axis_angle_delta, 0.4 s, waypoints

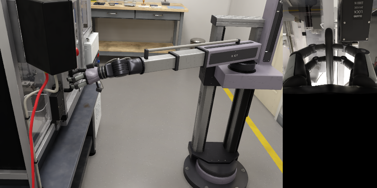R 398 -944 321, 0 -96 -27, 100 0 0, 14, tips 18 -16 130, 18 14 129, -18 13 129, -18 -15 130. Camera 1475 -646 805, -89 3 -45, 2 100 4

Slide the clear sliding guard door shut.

position: 0.1 0.8 -0.1; rotation: 0.96 0.25 0.10 0.7; gripper: 1.6; thumb: 0.0 -0.1 0.0; index: 0.0 0.1 0.0; middle: 0.0 0.1 0.0; ring: 0.0 -0.1 0.0
